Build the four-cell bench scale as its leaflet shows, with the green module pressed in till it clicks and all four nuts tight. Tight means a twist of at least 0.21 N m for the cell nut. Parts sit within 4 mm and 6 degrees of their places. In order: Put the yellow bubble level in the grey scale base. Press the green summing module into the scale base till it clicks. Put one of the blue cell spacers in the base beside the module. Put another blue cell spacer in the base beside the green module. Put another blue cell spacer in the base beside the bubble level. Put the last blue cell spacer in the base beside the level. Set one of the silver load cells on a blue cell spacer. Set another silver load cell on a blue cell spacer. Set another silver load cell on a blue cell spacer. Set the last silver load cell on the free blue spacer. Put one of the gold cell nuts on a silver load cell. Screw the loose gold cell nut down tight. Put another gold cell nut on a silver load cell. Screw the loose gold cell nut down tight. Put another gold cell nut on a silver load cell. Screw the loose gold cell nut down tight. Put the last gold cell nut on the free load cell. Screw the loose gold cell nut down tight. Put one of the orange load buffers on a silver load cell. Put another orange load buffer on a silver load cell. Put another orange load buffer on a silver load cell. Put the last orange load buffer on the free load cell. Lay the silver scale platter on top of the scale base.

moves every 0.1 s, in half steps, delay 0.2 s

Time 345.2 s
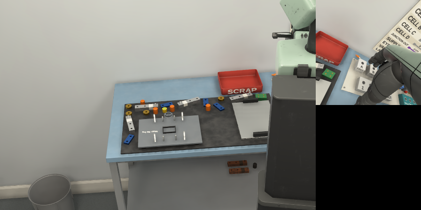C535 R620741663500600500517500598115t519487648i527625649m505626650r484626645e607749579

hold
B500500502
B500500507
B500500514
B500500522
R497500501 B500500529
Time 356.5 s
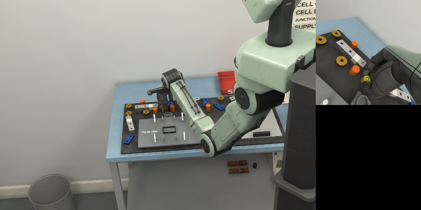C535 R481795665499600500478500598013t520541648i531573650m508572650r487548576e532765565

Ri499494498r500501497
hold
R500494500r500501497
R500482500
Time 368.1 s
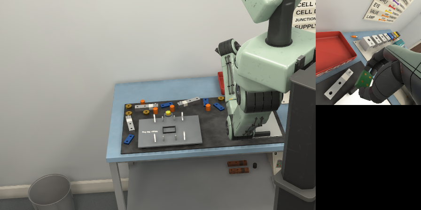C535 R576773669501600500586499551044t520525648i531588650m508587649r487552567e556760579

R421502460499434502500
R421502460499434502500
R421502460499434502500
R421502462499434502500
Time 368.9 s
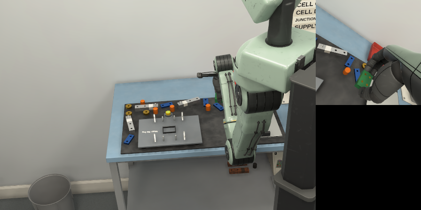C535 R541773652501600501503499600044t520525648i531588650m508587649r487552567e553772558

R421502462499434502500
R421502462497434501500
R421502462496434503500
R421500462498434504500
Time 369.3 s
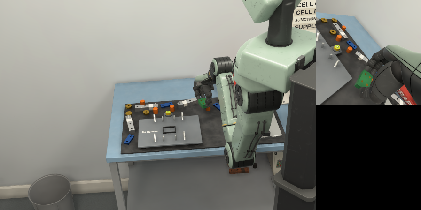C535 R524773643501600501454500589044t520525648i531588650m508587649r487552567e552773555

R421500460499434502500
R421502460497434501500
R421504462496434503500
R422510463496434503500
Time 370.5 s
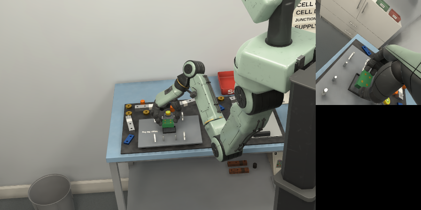C535 R486782625501600500400501497044t520525648i531588650m508587649r487552567e541769562

hold
hold
R500502500
Re501490494
Re502482490
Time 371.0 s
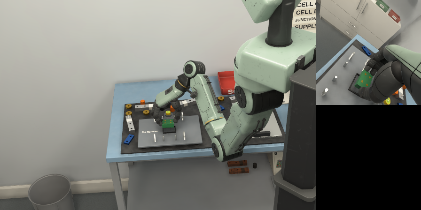C535 R486782625500600500400500497044t520525648i531588650m508587649r487552567e542769562

Re504476486
Re505474485
Re505472485
Re504472486
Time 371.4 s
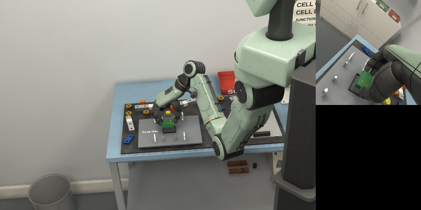C535 R486782625500600500400500497044t520525648i531588650m508587649r487552567e542765560

Re503474488
R498498499e502478490
Re502482492
R500498500
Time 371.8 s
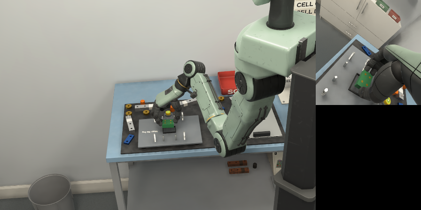C535 R486782625500600499400500497044t520525648i531588650m508587649r487552567e543759557

hold
hold
hold
R500506500
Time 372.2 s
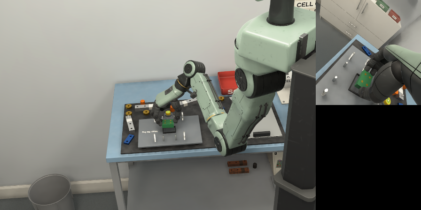C535 R486782625500600500400500497044t520525648i531588650m508587649r487552567e544757556

R498514499
R498516499
R500514500503500499500
hold
R501502498
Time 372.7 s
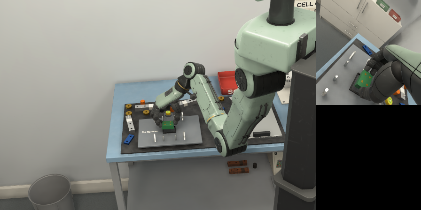C535 R485785625500600500400500497044t520525648i531588650m508587649r487552567e544757556

hold
hold
R503502499496494500500
R507506499493490501500
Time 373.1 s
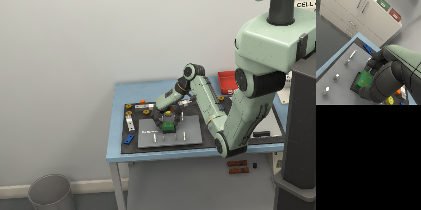C535 R485786625500600501400500497044t520525648i531588650m508587649r487552567e544758555

R504506500496492500500
R503508499
R501512498
R501516498
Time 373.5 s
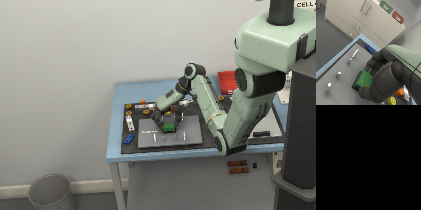C535 R486787624500600498400500492044t520525648i531588650m508587649r487552567e544757557

R501520498
R501524498
R500528500
R501530498
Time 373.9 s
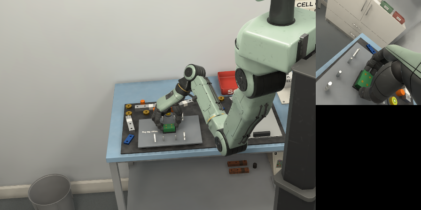C535 R486789624500600498400500492044t519525648i531588650m508587649r487552567e544757556

hold
hold
R502518501
R503508499
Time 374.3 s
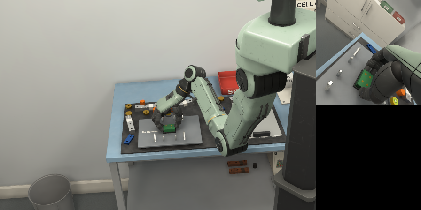C535 R486789624500600499400499492043t519525648i531588650m508587649r487552567e544757556

R503502499
R503496499
hold
hold
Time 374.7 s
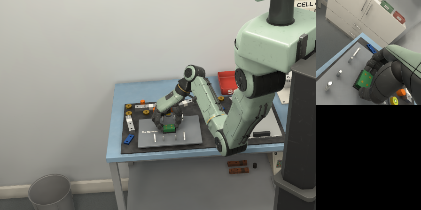C535 R486789624500600498400500492044t519525648i531588650m508587649r487552567e544757556

Rt502525495i499487498m500488497
Rt501508499i500496499m500496499
Rt500499500i500501500m499500500
Rm500500499
Rt500499500m500500499
R500498500t500499500i500500499m501500500
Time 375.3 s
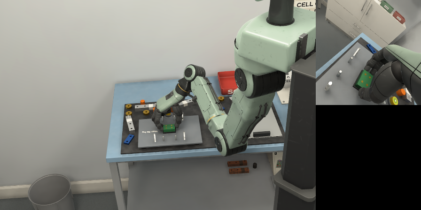C535 R486789624500600497400500492047t519523648i531590650m507589650r487552567e544757556

Rt500497500i500502500m500502500
Rt500494500i500506500m500506500r500498503
Ri500506500m500507500r500497507
Ri500503500m500503500r500497508
Ri500499500r500498507
Ri500499500r500499505
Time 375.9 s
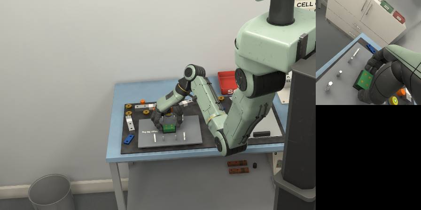C535 R486788624500600497400500492058t519518648i531596650m508595649r487550571e544757556

hold
Rt500501500r500500502
R500498500
R500488500
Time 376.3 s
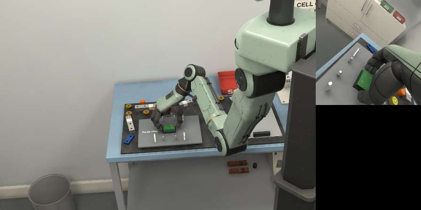C535 R486788624500600497400500492060t519516648i531595650m508595649r487548579e544757556

R500476500
R500462500
R500456500
R500462500
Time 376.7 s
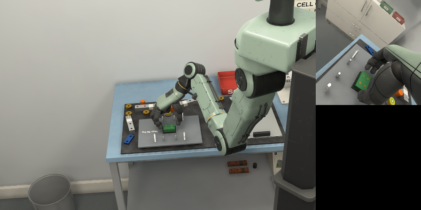C535 R486785624500600498400500492059t519517648i531595650m508595649r487548579e544757557

R500474500
R500486500
hold
hold
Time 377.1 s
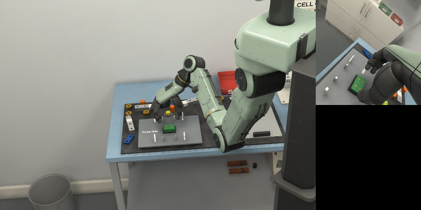C535 R486777624500600498400500492059t519517648i531595650m508595649r487548579e543755559

R490492498498504499500t500502500i500499500m500499500
R476486495500508500500t500505500i500495500m500495500
R452488493502512501500t500508500i500492500m500492500
R434496489500518500500t500510500i500490500m500490500
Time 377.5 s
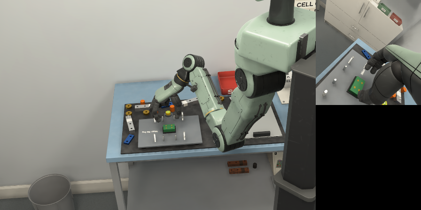C535 R485776624500600497400500494057t519518648i531595650m508595649r487548579e542755560

R416498486500524500500t500510500i500489500m500490500
R403500485502528501500t500510500i500489500m500489500
R398500482504530502500t500509500i500489500m500489500
R399500483504530502500t500509500i500496500m500496500
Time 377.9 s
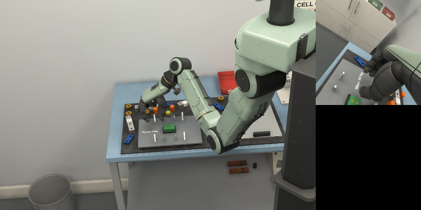C535 R469775622500600497400501509034t519529649i531582650m508582649r487548579e537755558

R409506486504526502500t500503500i500496500m500496500
R424516488502522501500t500503500
R446532492502516501500t501505498i499496499m500496499
R468546493504510502500t500501500i500499500m500499500
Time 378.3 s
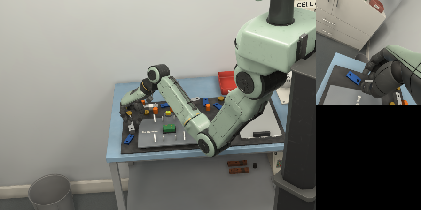C535 R448776618500600498405501530017t519538649i531574650m508574650r487548579e529754555

R486544496t500503499i500498499m500499499
R496530498501502503500t501509498i499495499m500496499r500501497
R502514501t500499500i500501500m500501500r500500501
R502506501t500503499i500499500m500498500r500500499
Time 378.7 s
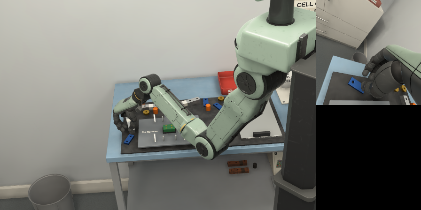C535 R442784617500600499407500536011t520541648i531571649m508572649r487548579e526755552

Rt499494502i501503501m500503501r500500502
Rm500502501
R500502500i500502501
R500508500501500498500
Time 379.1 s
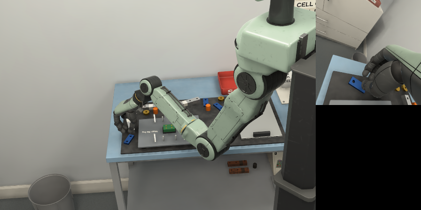C535 R442786618499600499407500536010t520542648i531571649m508572649r487548579e527755551

R500516500
R500530500
R500538500
R500534500
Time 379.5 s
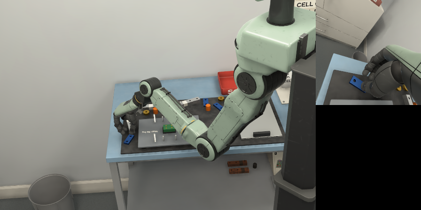C535 R442788618500600500407500536014t519540649i531573650m508573650r487549580e527755551

R500522500
R500510500
hold
hold
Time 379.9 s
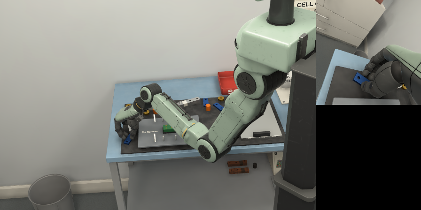C535 R442794618500600500407500536014t519540649i531573650m508573650r487549580e528756550

Rt500504500i500496500m500497500
Rt500505500i500494500m500495500
Rt500505500i500494500
Rt500506499i500499499m501500500
Rt500506500m500501500
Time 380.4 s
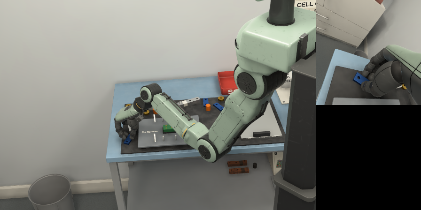C535 R442794618500600500407500536010t519541649i531570651m508571650r487549580e528756550

Rt500502499i500497499m500499499
Rt501506498i499494499m499496499r500500499
Rt501511496i499492499m500494498r500500496
Rt502515495i499493498m500493497
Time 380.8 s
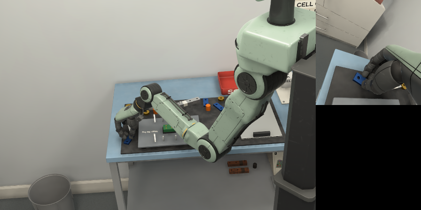C535 R442794617500600500407500536005t519544649i531568650m508570650r487549580e528756550

Rt502515495r500500496
R503504499m499493497r500500497
R501500498r500500497
R500498500r500501497
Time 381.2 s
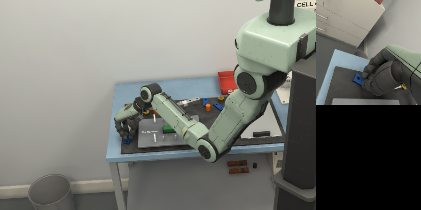C535 R442794618500600500407500536004t519544649i531565650m509569650r487549576e528756550

R500490500
R500480500r500501497
R503462499500502500500
R504442500500504500500r500501497
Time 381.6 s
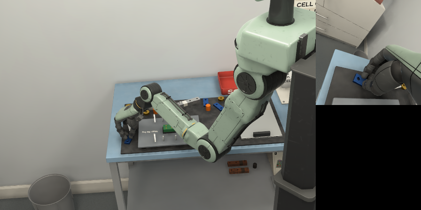C535 R442793618500600500407500536003t518545648i531564650m508570650r487549572e528756550

R512432497500514500500
R526432492500526500500
R540448486500538500500r500501499
R552468483499552502500
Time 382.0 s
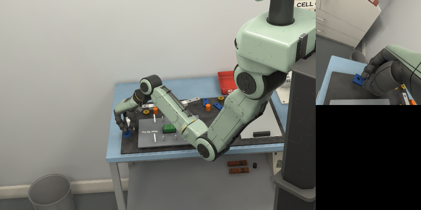C535 R443782617500600500409500541003t518545648i531564650m508570650r487551569e527755550

R560486480499560502500
R561496478502562501500
R563502479502562501500
R563502479502562501500
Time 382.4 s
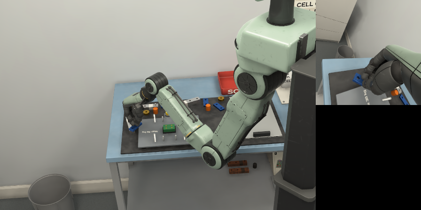C535 R454774614498600500430498571000t519547648i530560648m508571651r487552568e533759542

R561502478502562501500
R559502479503560499500
R551504482501552498500
R539506488501540498500
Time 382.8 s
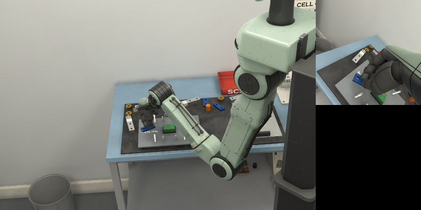C535 R467774609496600503470496595000t519547648i530560648m508572651r487552568e539763533

R526512492501526498500
R513518495499514497500
R505518498
hold
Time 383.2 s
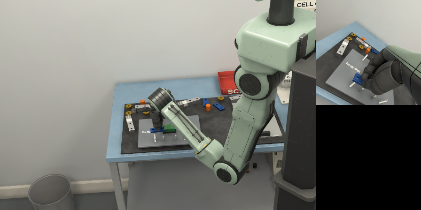C535 R476775606497600506501494600000t519547648i530560648m508572651r487552568e541764529

hold
hold
R500502500505498504500
R500504500509496509500
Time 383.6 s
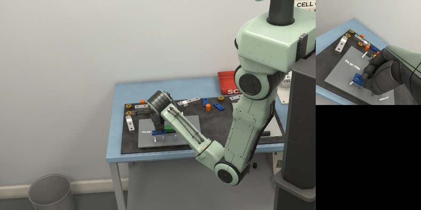C535 R477777606498600505503495600000t519547648i530560648m508572651r487552568e542764529

R500508500506496507500
R500508500503498504500
R500510500
R500508500
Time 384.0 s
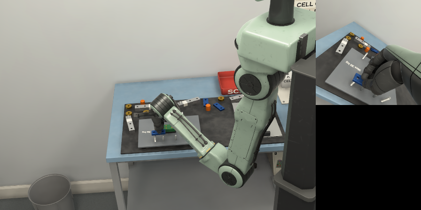C535 R477778606494599509501491600000t519547648i530560648m508572651r487552568e545765526

hold
hold
R500500500
hold
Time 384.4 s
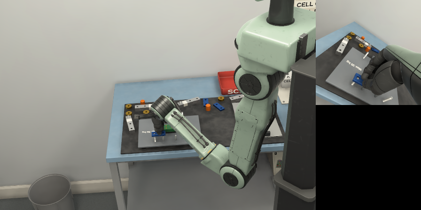C535 R477780606494599509501491600000t519547648i530560648m508572651r487552568e546765525

hold
R500504500
R500510500500502500500
R500516500
R500520500
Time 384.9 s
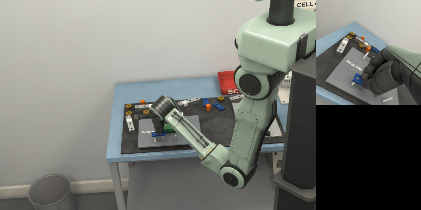C535 R477780606494599509501491600000t519547648i530560648m508572651r487552568e546765525

R500520500
R502520501
R500518500
R500518500
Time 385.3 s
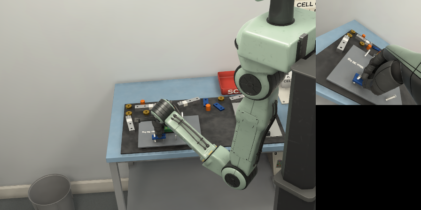C535 R477784606494599509502491600000t519547648i530560648m508572651r487552568e548765524

R500516500
R500512500
hold
hold
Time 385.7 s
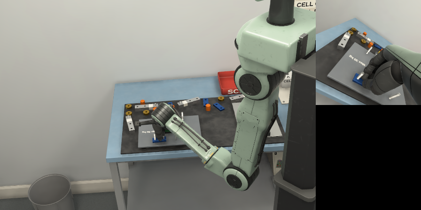C535 R477788606494599509502491600000t519547648i530560648m508571651r487552568e549765523

hold
Rt502507497i500502500m500493496r500499502
Rt501499500i501508502m500498498r500499506
Rt501493501i501512502m500501499r500497511
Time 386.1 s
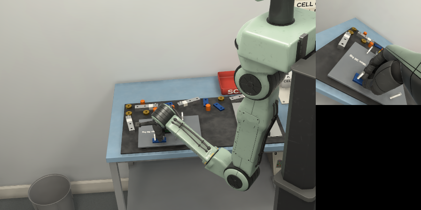C535 R477789606494599509502491600000t519547648i530560648m508572651r487552568e549766523

Rt500493501r500497508
Rm500502500r500499506
Rt500496500
Rt500499500
